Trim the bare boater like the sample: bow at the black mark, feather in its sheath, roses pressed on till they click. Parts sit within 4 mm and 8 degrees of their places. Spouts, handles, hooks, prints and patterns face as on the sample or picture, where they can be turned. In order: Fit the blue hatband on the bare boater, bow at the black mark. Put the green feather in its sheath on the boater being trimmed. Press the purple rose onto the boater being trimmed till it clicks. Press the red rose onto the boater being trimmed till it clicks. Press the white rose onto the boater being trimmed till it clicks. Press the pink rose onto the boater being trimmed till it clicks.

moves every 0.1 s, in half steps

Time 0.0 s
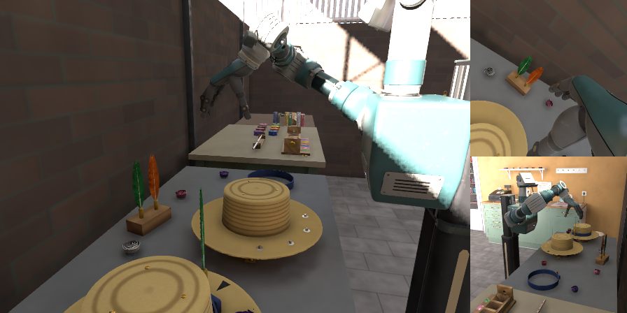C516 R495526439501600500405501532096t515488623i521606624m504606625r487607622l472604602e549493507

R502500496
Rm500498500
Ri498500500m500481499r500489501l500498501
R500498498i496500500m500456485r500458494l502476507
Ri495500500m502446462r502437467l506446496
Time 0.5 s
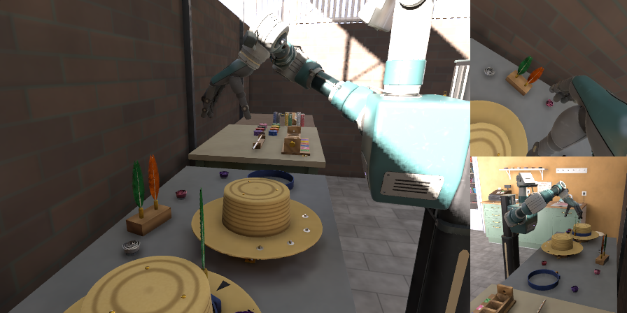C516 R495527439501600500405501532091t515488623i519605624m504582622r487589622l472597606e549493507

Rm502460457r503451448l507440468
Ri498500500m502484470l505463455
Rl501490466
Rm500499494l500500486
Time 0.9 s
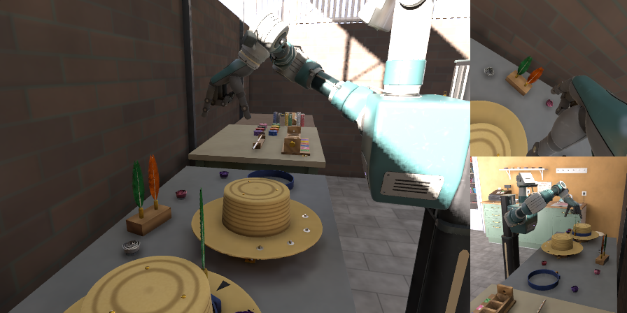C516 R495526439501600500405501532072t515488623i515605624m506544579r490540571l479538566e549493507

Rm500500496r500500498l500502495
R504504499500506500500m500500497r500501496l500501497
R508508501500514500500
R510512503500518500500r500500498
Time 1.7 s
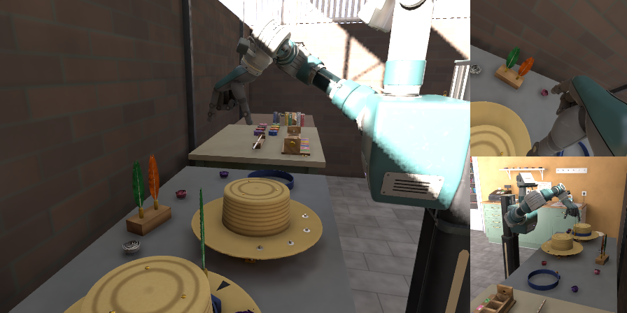C516 R498531441501600499415501552072t515488623i515606624m506544575r490540566l478539560e551488505

R517522510498536502500e514466486
R517524510498538502500e512466481
R517524510500538500500e511468479
R517522510500538500500e511466475
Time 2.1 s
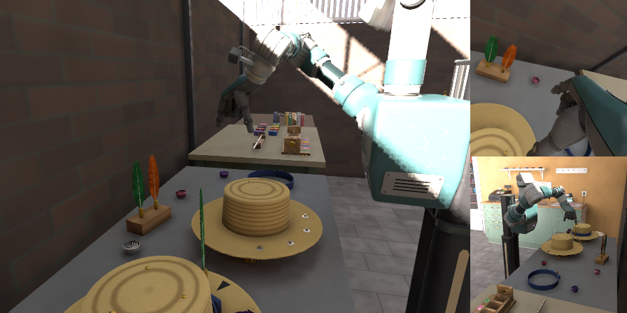C516 R501536444499600498432501574072t515488623i515606624m506544575r490540566l478539560e554481501

R517522510500538500500e505476478
R517522510498538502500e504478480
R515524512498538502500e507474477
R517524512500538502500e500482480
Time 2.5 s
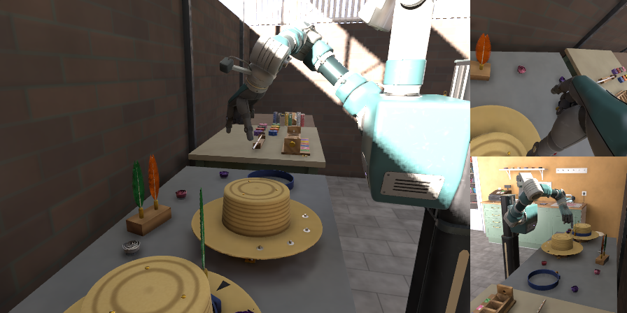C516 R504541447497600497456502590072t515488623i515606624m506544575r490540566l478539560e556475496

R517524510500538500500e494496485
R517524510500538500500e496490481
R515522512500538502500e503480476
R517522510500538502500e500486482
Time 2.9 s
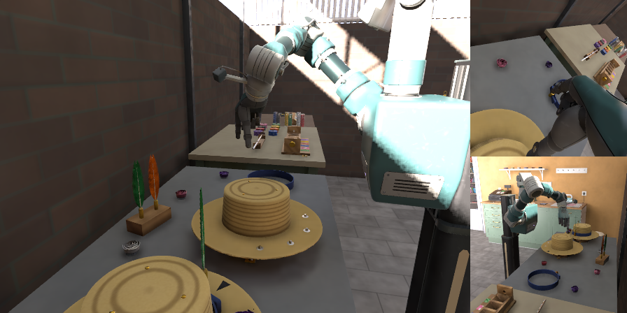C516 R507546450496600498483501599072t515488623i515606624m506544575r490540566l478539560e555472492

R517522510500538502500e493498491
R517524512500538502500e491506495
R514524514500538500500e490506497
R515524512500538500500
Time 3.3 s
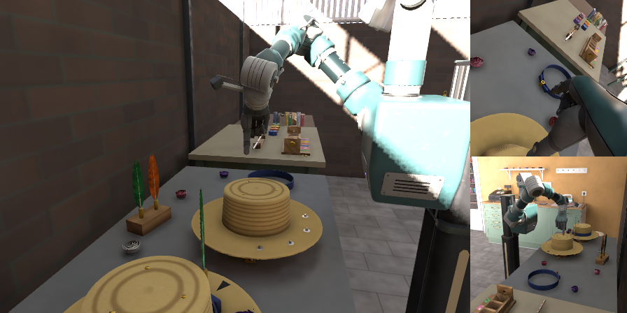C516 R511551453494600499512502599072t515488623i515606624m506544575r490540566l478539560e554472490

R517522512500538502500
R517522512500538502500
R517524512500538502500
R515524512500538502500
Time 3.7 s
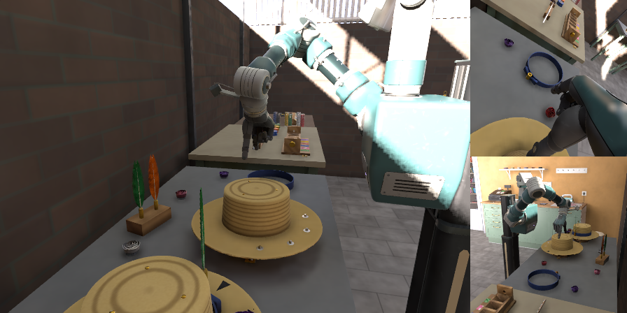C516 R514556457492600501539502592072t515488623i515606624m506544575r490540566l478539560e552474490

R514522514502538502500
R511516509502528502500
R506508503500514500500
hold
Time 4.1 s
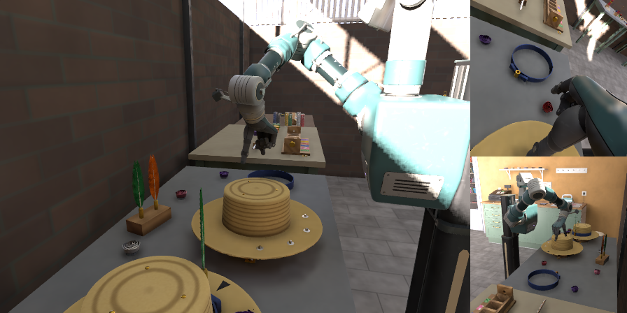C516 R516560459492600503557502582072t515488623i515606624m506544575r490540566l478539560e551476491

hold
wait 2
R502498496
R503498494
hold
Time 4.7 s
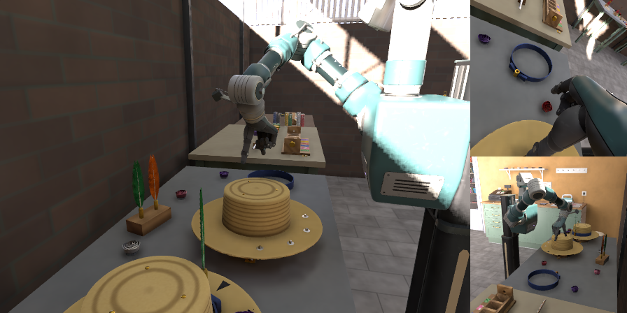C516 R516560459492600503557502582072t515488623i515606624m506544575r490540566l478539560e551476491

hold
hold
R505510505502516502500e500500500
R510520513502532502500e500504504
R514524518502538502500
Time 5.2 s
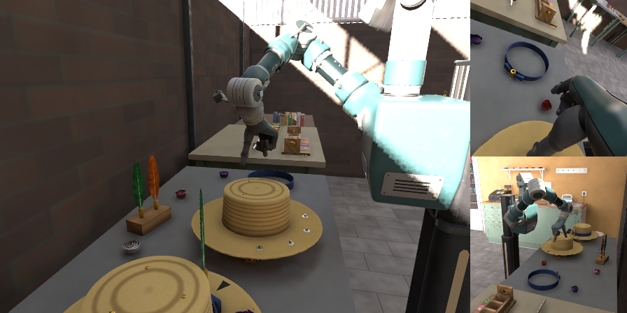C516 R517562460491599505566502575072t515488623i515606624m506544575r490540566l478539560e551476491

R514522516502538502500
R514522516502538502500
R514522516502538502500
R512524516502538500500
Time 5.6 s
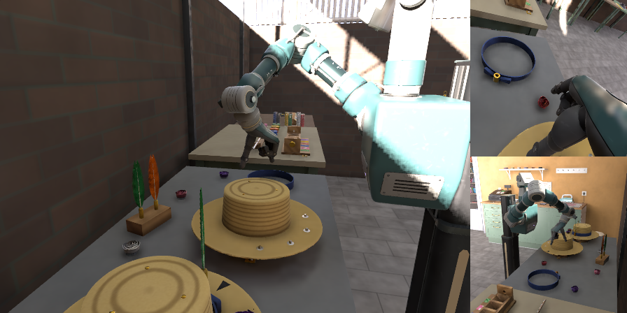C516 R520567464491599509585503553072t515488623i515606624m506544575r490540566l478539560e551478494

R512524516504538500500
R512522518504538502500e500528530
R512522520504538502500e503532539
R511524524504538500500e505534539
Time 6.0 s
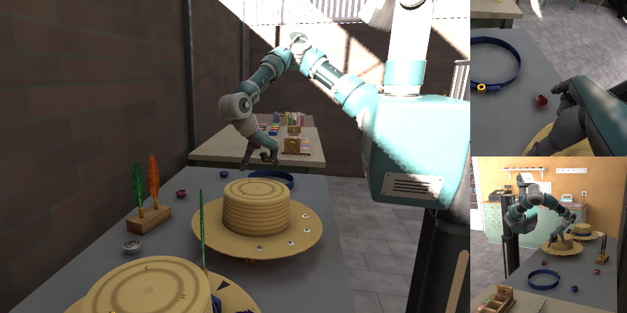C516 R522571468493599513595502531072t515488623i515606624m506544575r490540566l478539560e551484500

R509522525504538500500e507540541
R505522529504538500500e511544544
R502522536506538499500e511548544
R499520544508538497500e512540536
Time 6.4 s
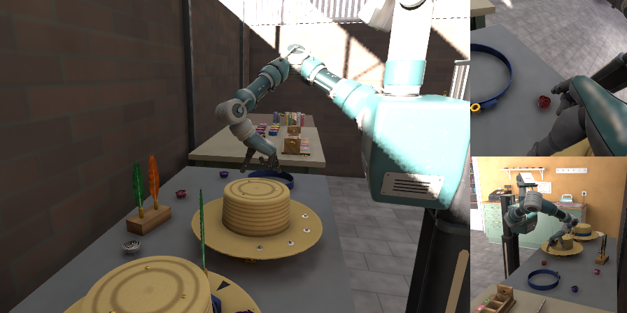C516 R524576475498598517600502503072t515488623i515606624m506544575r490540566l478539560e553492509

R496520550510536497500e513528528
R494518552510536497500e514536532
R493516554508538497500e516540532
R493514556508538497500
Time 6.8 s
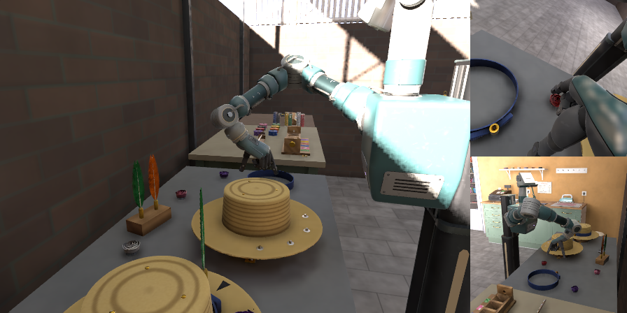C516 R522581488507597524596500472072t515488623i515606624m506544575r490540566l478539560e556500516

R493512554508536497500
R492510551509536495500
R491510553509536495500e511536522
R492512549509536495500e511538522
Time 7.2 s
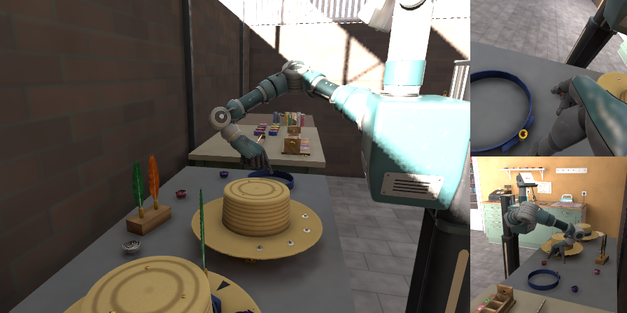C516 R521584500518595527585499447072t515488623i515606624m506544575r490540566l478539560e558505519

R495514544506536497500
R496514530506532497500
R498516520504526497500
R499512508502518498500
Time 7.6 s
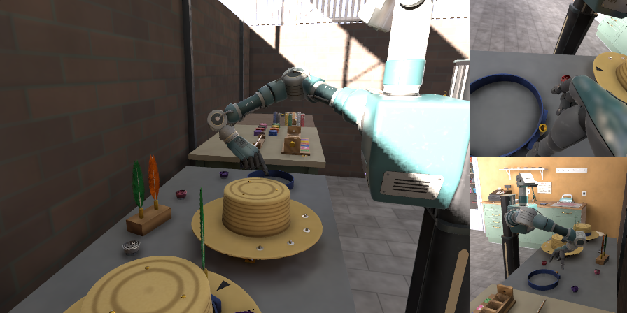C516 R520587508527593525570499428072t515488623i515606624m506544575r490540566l478539560e559510522

R500508502502512500500
R500504498
hold
hold
